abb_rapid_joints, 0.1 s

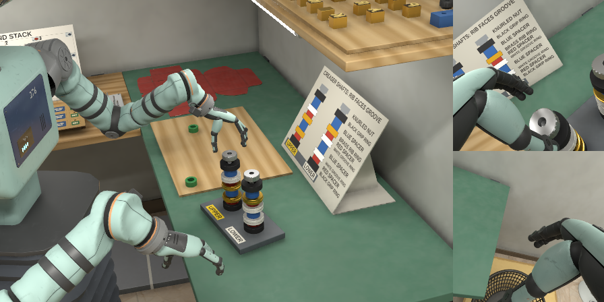R joints 21 52 -15 124 75 -90 78, 440 -220 1057, 0 34 -94, 100 0 0, 81, tips 13 -10 103, 18 89 104, 3 90 105. L joints 12 33 -1 122 57 -113 87, 447 311 1016, 10 -19 -98, -89 -46 0, 67, tips 13 1 105, 20 -78 106, 5 -80 105. Torso joints 362. Base. Camera 643 -1045 1765, -13 86 -49, 99 12 -6
T_ROB_R: MoveAbsJ [20.9,51.7,-15.0,124.0,75.0,-89.8,77.8], vmax, fine, tool0;
T_ROB_R: g_MoveTo 80.6;
T_ROB_R: Set_thumb [12.6,-10.3,103.3];
T_ROB_R: Set_index [17.8,89.0,104.3];
T_ROB_R: Set_middle [3.4,89.6,105.3];
T_ROB_L: MoveAbsJ [12.4,33.4,-1.5,121.8,56.8,-112.7,87.1], vmax, fine, tool0;
T_ROB_L: g_MoveTo 66.9;
T_ROB_L: Set_thumb [12.6,0.6,104.6];
T_ROB_L: Set_index [20.0,-77.7,106.2];
T_ROB_L: Set_middle [5.1,-80.0,105.3];
Set_torso [361.7];
Set_base [0.0,0.0,0.0];

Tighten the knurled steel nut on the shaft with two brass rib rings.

T_ROB_R: MoveAbsJ [20.9,51.8,-14.9,124.1,75.1,-89.8,77.8], vmax, fine, tool0;
T_ROB_L: MoveAbsJ [16.2,33.2,-5.5,121.1,56.8,-123.4,90.7], vmax, fine, tool0;
T_ROB_L: g_MoveTo 55.6;
T_ROB_L: Set_thumb [12.6,-3.4,104.6];
T_ROB_L: Set_index [20.0,-71.7,105.2];
T_ROB_L: Set_middle [5.1,-75.0,105.4];
Set_base [0.0,-0.2,0.0];
